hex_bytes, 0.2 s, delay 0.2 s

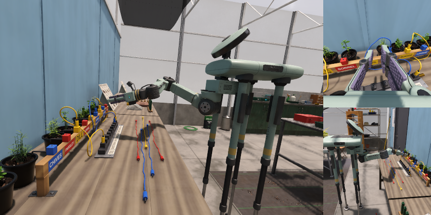R -278 135 947, -96 28 10, 11 1 99, 19. Base. Camera 1174, 1 16 99, 100 -8 0

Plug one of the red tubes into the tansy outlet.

6E36B66CC71A5CE88ED72800800800
